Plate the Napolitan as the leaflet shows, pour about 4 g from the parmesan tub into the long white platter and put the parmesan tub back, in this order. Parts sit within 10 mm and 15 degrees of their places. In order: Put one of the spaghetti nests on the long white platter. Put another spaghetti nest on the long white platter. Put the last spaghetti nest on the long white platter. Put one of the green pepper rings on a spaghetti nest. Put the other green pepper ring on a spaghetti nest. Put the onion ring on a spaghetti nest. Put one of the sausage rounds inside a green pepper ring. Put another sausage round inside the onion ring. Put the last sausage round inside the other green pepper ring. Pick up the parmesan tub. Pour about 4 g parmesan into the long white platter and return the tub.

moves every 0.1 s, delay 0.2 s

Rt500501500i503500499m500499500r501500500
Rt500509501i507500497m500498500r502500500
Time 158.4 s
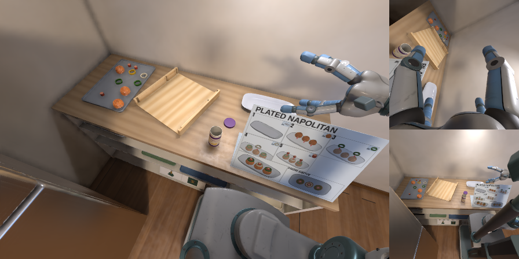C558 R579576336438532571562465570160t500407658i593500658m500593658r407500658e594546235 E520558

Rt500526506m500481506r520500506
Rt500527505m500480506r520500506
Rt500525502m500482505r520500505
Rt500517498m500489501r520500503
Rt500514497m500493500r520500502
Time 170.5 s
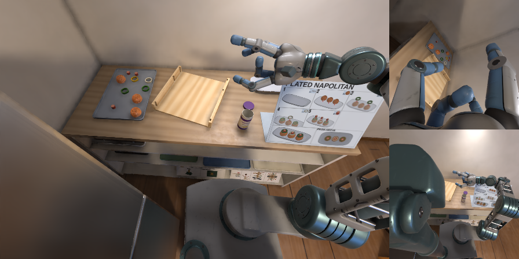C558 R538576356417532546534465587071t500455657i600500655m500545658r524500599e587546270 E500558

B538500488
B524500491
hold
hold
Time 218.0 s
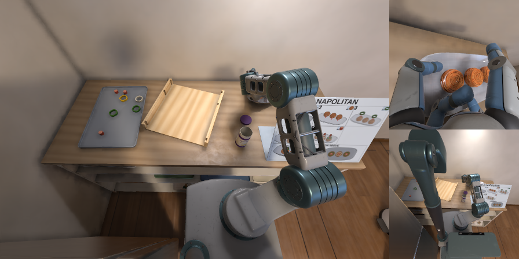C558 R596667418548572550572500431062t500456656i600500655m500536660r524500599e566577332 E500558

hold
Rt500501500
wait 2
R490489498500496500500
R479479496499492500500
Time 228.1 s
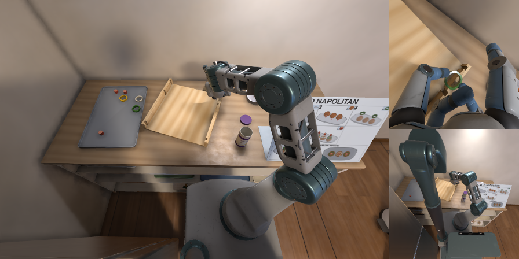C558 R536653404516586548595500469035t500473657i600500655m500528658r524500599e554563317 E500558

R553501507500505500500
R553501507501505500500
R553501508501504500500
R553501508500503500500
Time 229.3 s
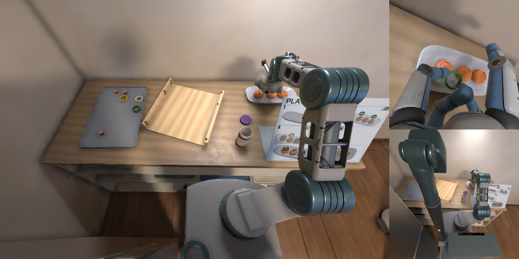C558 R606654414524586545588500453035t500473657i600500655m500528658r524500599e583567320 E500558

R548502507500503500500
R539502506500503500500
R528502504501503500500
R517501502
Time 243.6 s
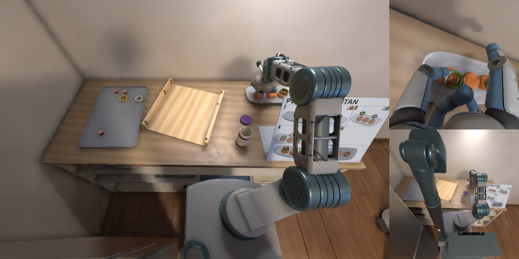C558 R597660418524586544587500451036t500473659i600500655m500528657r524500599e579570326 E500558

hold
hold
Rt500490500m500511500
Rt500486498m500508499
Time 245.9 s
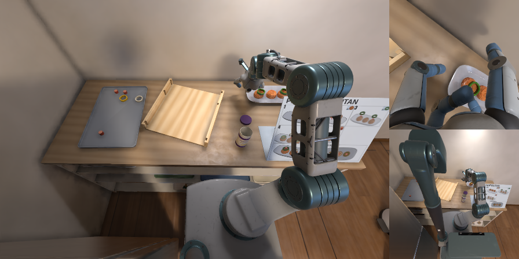C558 R568652417509587549599499483059t500461658i600500655m500539657r524500599e570564321 E500558

R446496498499485500500e485499500
R446497498500485501500e485501503
R447498498500485501500e485502504
R446498498500484500500
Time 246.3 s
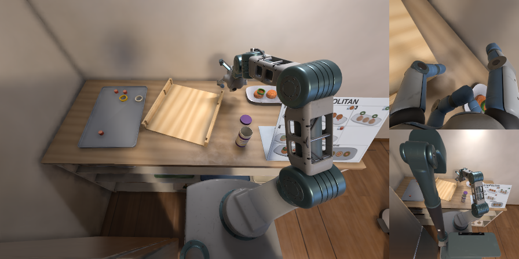C558 R544650416498587549600499506059t500461658i600500655m500539657r524500599e563564321 E500558

R446498498500485500500
R446498498500485500500
R447500499499484500500
R446500499500484501500
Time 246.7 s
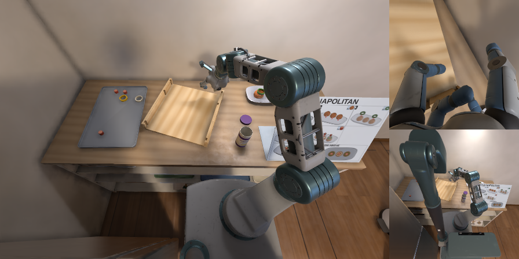C558 R520649415487587548596499528059t500461658i600500655m500539657r524500599e555565324 E500558

R446500498500484501500
R446500498500485500500e478510512
R446500498500485500500e476513514
R446501498500485500500e476512513
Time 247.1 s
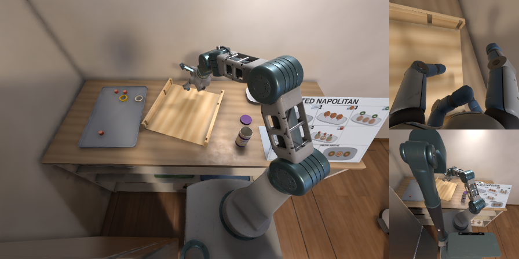C558 R496649414476587542586499551059t500461658i600500655m500539657r524500599e546568330 E500558

R447501499500485501500e475512516
R446502499500485501500e473514517
R446502499500485500500e471515516
R446503498500485500500e470517516
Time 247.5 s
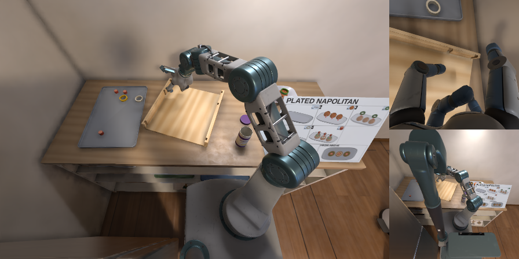C558 R472650414467587536573500569059t500461658i600500655m500539657r524500599e535574337 E500558

R446503498500485501500
R446503499500485501500
R446504499500485500500
R447505499500484500500
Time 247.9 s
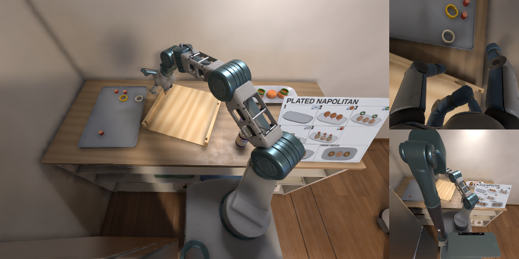C558 R448651413460588527555500583059t500461658i600500655m500539657r524500599e520582345 E500558

R451506499500484501500
R463507499501487501500
R476507499501490501500
R488504500500494501500
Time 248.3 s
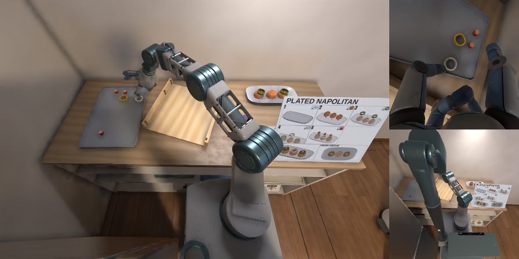C558 R426654412455588516534500594059t500461658i600500655m500539657r524500599e504591351 E500558

R494502501500497501500
R497501500
hold
R500500501500500500500
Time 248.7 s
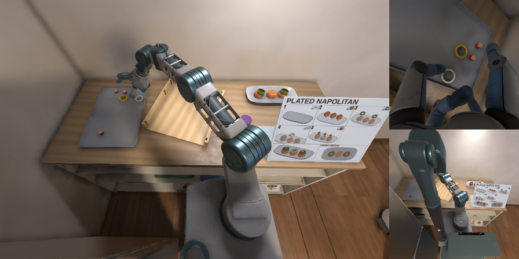C558 R421656411454588513526500597059t500461658i600500655m500539657r524500599e501593353 E500558

hold
hold
hold
R501511500
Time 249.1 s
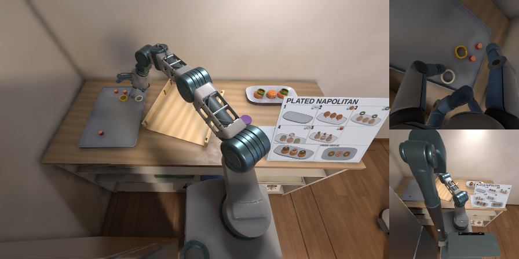C558 R421656412454588513526500597059t500461658i600500655m500539657r524500599e501594353 E500558

R501522500e501514502
R501525501e501516502
R500522501500500501500e501510501
R500517500e501508501
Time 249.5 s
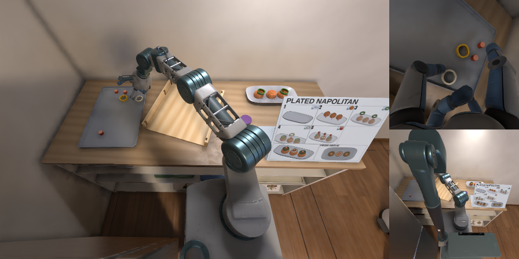C558 R421662412454588513526500597059t500461658i600500655m500539657r524500599e501598354 E500558

R500513499e500505500
R500506500e500503500
hold
hold
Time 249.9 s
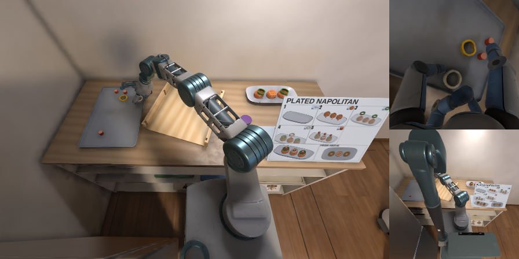C558 R421669412453587513526500596059t500461658i600500655m500539657r524500599e501600354 E500558

hold
Rt500513500m500491501
hold
Rm500490501
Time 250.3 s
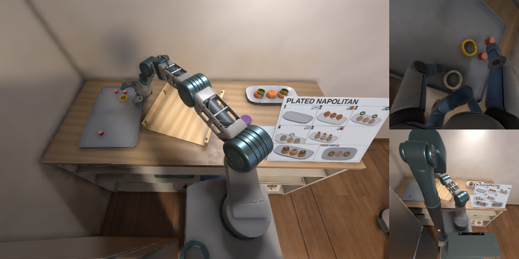C558 R421669412453587513526500596055t500464658i600500655m500538658r524500599e501600354 E500558

Rm500493500
Rt500502499m500489498
Rt500503499m500485496
Rt500505498m500483495
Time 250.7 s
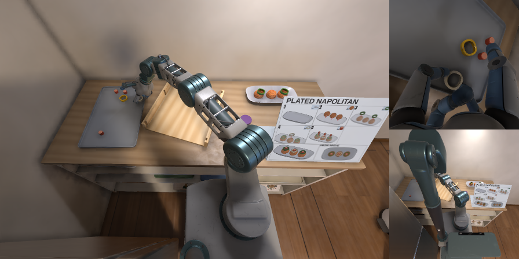C558 R421668412453587513526500596040t500472658i600500655m500531659r524500599e501600354 E500558

Rt500507497m500482493
Rt500510496m500484493
Rt500512495m500486494
Rt500514495m500487494
hold
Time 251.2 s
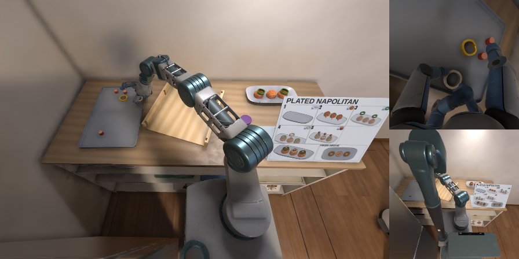C558 R421669412453587513526500597036t500471658i600500655m500527659r524500599e501600354 E500558

R502498500500501500500
R509488501500504500500
R518477502500508500500
R532472503500512500500
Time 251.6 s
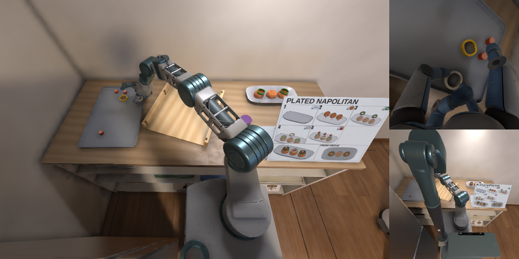C558 R422668412453587513527500596036t500475657i600500655m500530659r524500599e503598353 E500558

R542474503500513500500
R548477503500513500500
R550479503500513500500
R550482504500513499500e535481484
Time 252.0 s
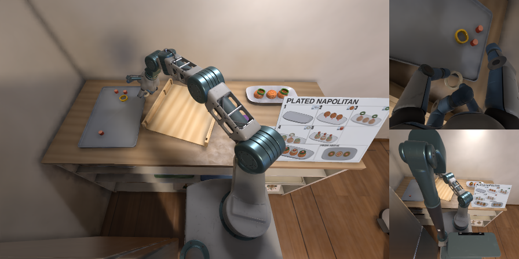C558 R436657413456587522544500590036t500475657i600500655m500530659r524500599e516586348 E500558

R551484504500513499500
R551487503500513500500
R552489503499513500500
R553491504499514499500
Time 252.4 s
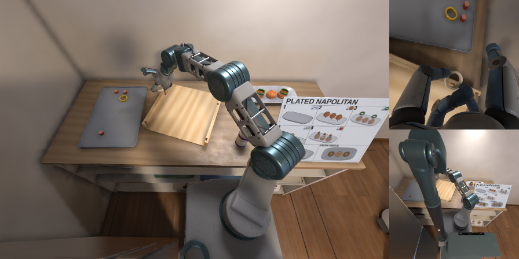C558 R459650415461587531561500579036t500475657i600500655m500530659r524500599e532578340 E500558

R553493504500514499500
R552495503500514500500
R553496503500515500500
R553498503500515499500e523492485
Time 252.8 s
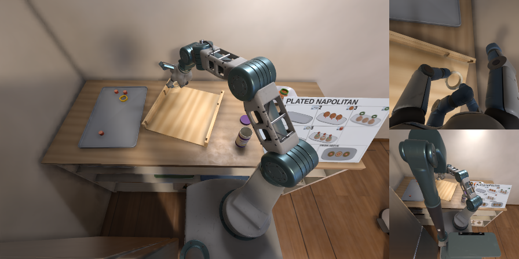C558 R482646417468587538576500565036t500475657i600500655m500530659r524500599e544571334 E500558

R553499503500515499500e522495486
R553500503500515500500
R553500503500515500500
R552502501499514499500
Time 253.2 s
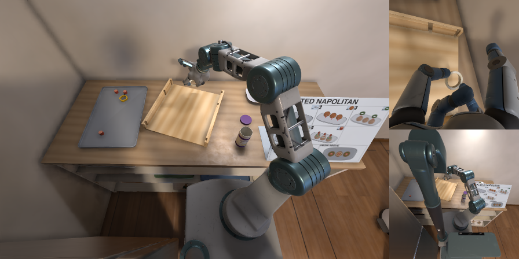C558 R505645418477587545589500546036t500475657i600500655m500530659r524500599e554567328 E500558

R553502502500515500500
R553503502500515500500
R553503501500515499500
R553503501500515499500e516501493
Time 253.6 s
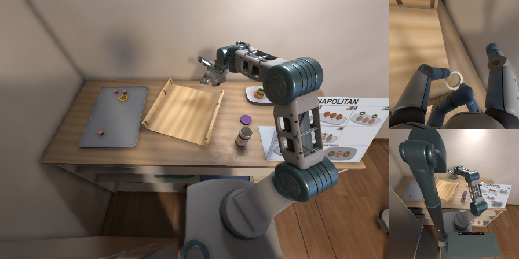C558 R529646419487587548597500525036t500475657i600500655m500530659r524500599e562564324 E500558

R554504500500515500500
R553504500500514500500
R552504500500514500500
R552505500500514500500
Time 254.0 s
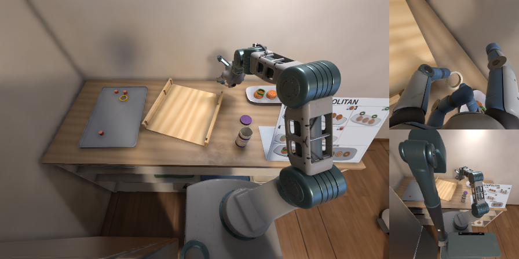C558 R552647419499587550600500503036t500475657i600500655m500530659r524500599e569565321 E500558

R554505499500514499500
R554505499500514499500
R552505499501515500500e515507500
R552506499501515500500
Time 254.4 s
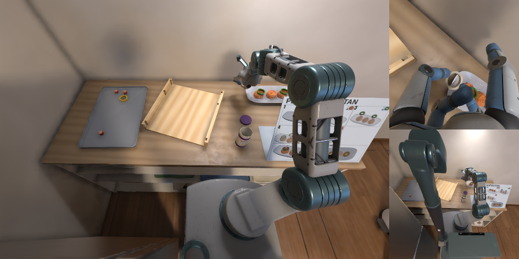C558 R576650419509587549598499482036t500475657i600500655m500530659r524500599e576565321 E500558

R553506499500515500500
R551506499500515500500
R548507498500515499500
R536506499501513499500
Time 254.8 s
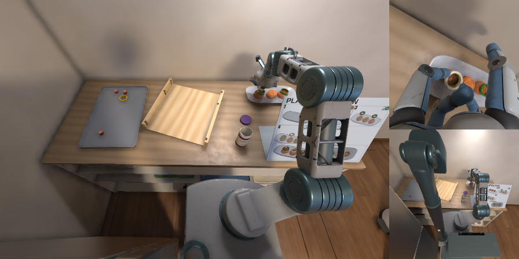C558 R599652419520587546592500460036t500475657i600500655m500530659r524500599e583568323 E500558

R522506500501510500500
R512504500500506500500
R507501500500503499500
R502500500
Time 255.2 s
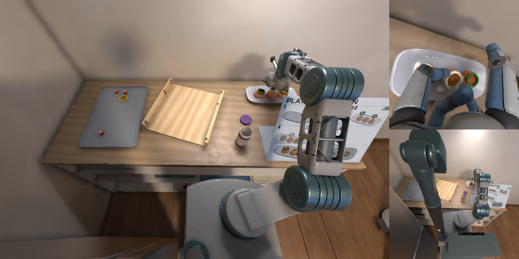C558 R613655418527586542584500445036t500475657i600500655m500530659r524500599e585570325 E500558

hold
R500500500
hold
hold
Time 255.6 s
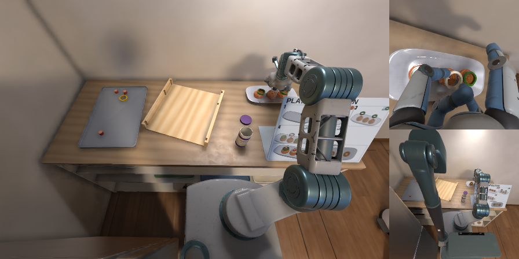C558 R615655418529586542583500444036t500475657i600500655m500530659r524500599e585570326 E500558

hold
R499508500500501501500
R499515500
R500515500
R500510499
R500506499
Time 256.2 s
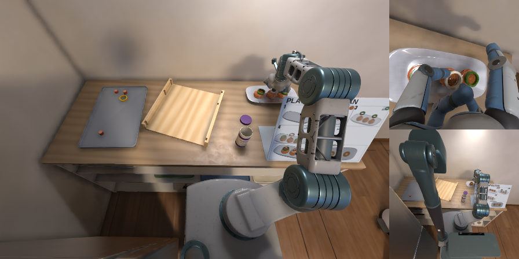C558 R614659418528586542582500443036t500475657i600500655m500530659r524500599e585572327 E500558

hold
hold
hold
Rt500483500m500511500
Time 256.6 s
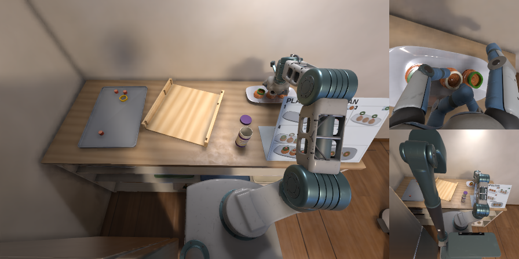C558 R614661418528586542582500443036t500475657i600500655m500530659r524500599e585573327 E500558

Rt500486498m500510500
Rt500488497m500510500
Rt500492500
Rt500498502m500501499
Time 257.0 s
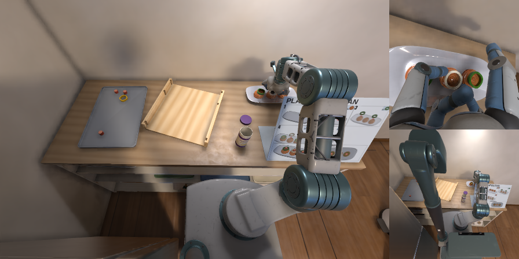C558 R614661418528586542582500443055t500463656i600500655m500537659r524500599e585573327 E500558

Rt500500503
Rt500503501m500499499
hold
hold
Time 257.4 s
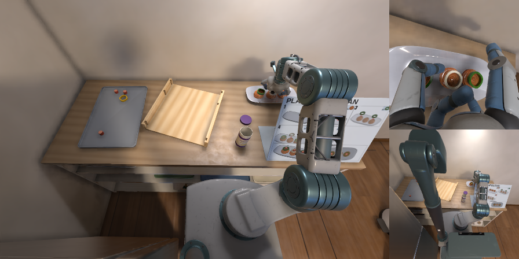C558 R614661418528586542582500443061t500460658i600500655m500539658r524500599e585573327 E500558

R489491497500496500500
R477482493500492500500e494488485
R463483488500490500500e490488479
R453491486499489500500e485487482
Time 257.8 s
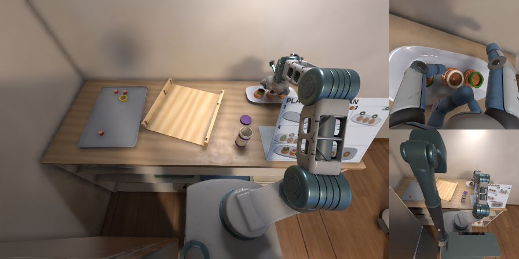C558 R609657417526586544585500448059t500461657i600500655m500539658r524500599e584570324 E500558

R448495485499489500500e483486484
R447497485499489500500
R449497484500490500500
R448498485500490501500
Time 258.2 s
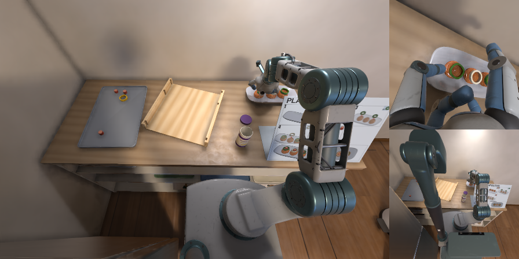C558 R588654410519586547593500463059t500461657i600500655m500539658r524500599e577564316 E500558

R447498486499490501500
R448498485499490500500
R448498485499490500500
R448498484500490500500e484497490
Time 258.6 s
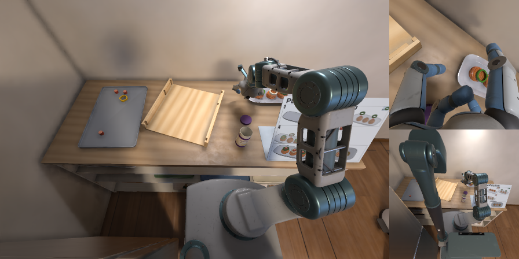C558 R565653404511586549597500477059t500461657i600500655m500539658r524500599e570560311 E500558

R448499484500490500500e484499491
R448498485499490500500
R447498486499490500500
R448499485500490500500
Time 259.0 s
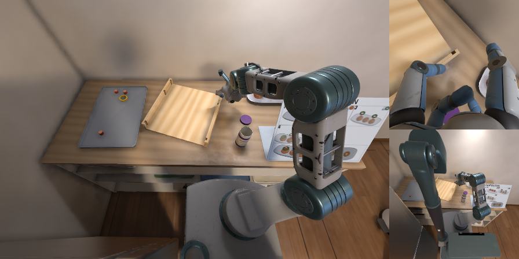C558 R542652397504586550600500492059t500461657i600500655m500539658r524500599e563559308 E500558

R448499484500490500500
R448499485499490501500
R447499485499490501500
R448499485500489500500
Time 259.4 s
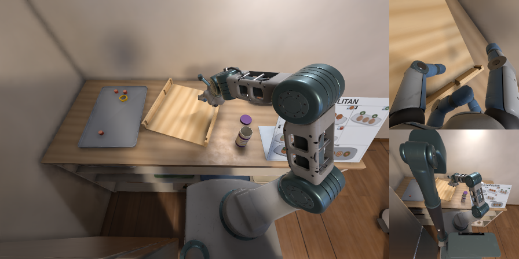C558 R519652390497587550600500507059t500461657i600500655m500539658r524500599e555558307 E500558

R447499485500489500500e480506500
R448499485500490500500
R449499484500490500500
R448499485500490500500
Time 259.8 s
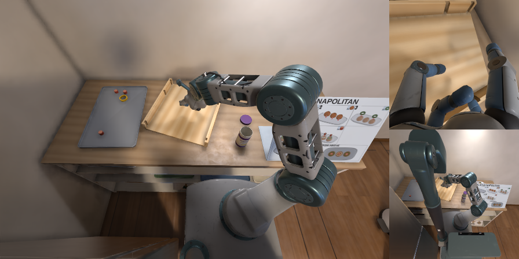C558 R495651384489587548597500522059t500461657i600500655m500539658r524500599e546560308 E500558

R448499485500490500500
R448499485500489500500
R448500485500489500500
R448500485500490501500
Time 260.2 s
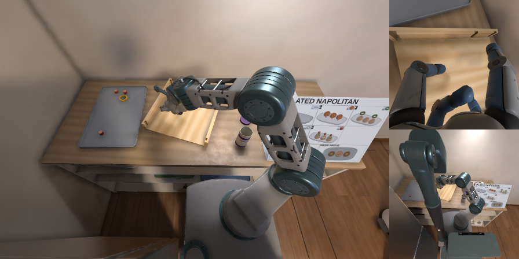C558 R473651377482587546593499537059t500461657i600500655m500539658r524500599e536562310 E500558

R447499485500490501500e473511504
R448499485500490500500e472514503
R448499485500490500500
R448499485500490501500
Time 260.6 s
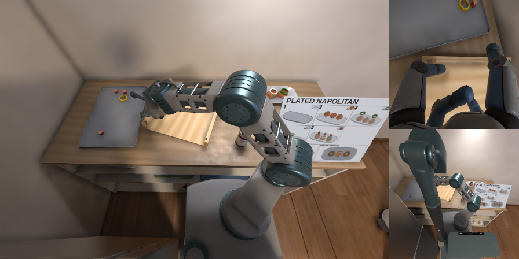C558 R449651370475587542586499551059t500461657i600500655m500539658r524500599e524567311 E500558

R448499485500490501500
R448499485500490501500
R448500485500490500500
R447500485500490500500
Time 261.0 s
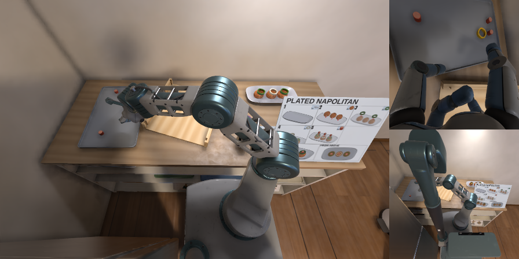C558 R426651364469587538577500563059t500461657i600500655m500539658r524500599e510572314 E500558

R447500485500490501500
R448501485500489501500
R450501486501489501500e464519501
R452502486500489501500
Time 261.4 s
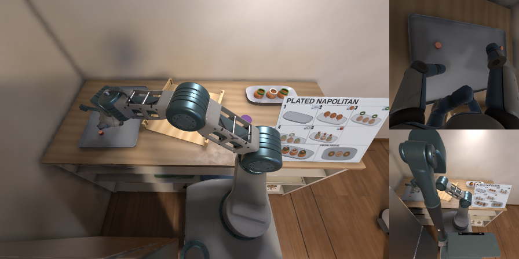C558 R403651357464588532567500574059t500461657i600500655m500539658r524500599e493579315 E500558

R462504489500490501500
R473505493500492501500
R485503496500495501500
R493502498500497501500
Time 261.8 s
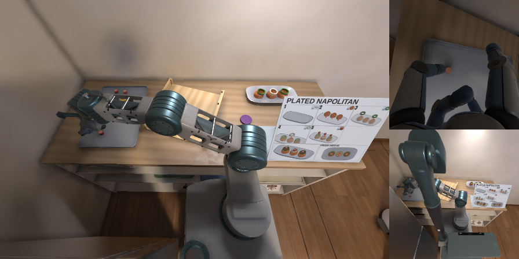C558 R386652352460588527555500583059t500461657i600500655m500539658r524500599e481585316 E500558

hold
R499500500
hold
hold
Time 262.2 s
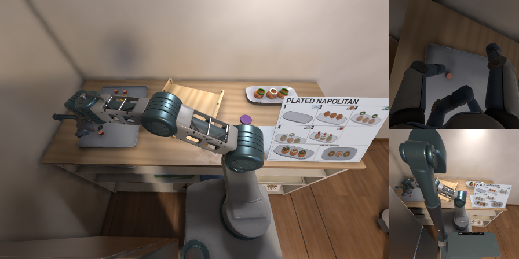C558 R384653351458587526553500585059t500461657i600500655m500539658r524500599e480586316 E500558

hold
Rt500511500m500490500
Rt500513500
Rm500490500
Rt500504500m500494500
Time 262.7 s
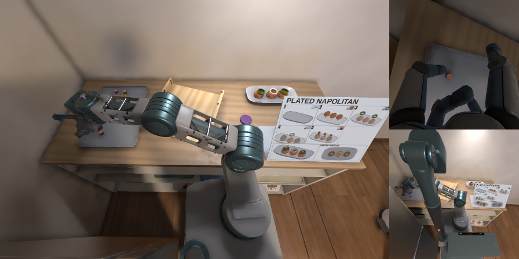C558 R384653351458587526553500585044t500469658i600500655m500532658r524500599e480586316 E500558

hold
hold
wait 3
R500512502
R500524504500499499500
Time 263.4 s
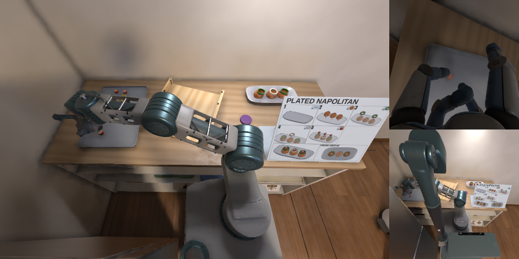C558 R384653351458587526553500585034t500473657i600500655m500527658r524500599e480586316 E500558

R501529505
R501525503
R501519501
R500513500
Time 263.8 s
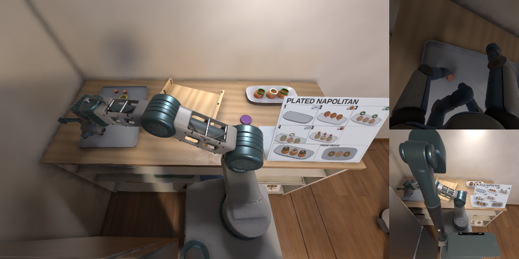C558 R384663353459588525552500585034t500473657i600500655m500527658r524500599e478591317 E500558

R500507500
hold
hold
hold
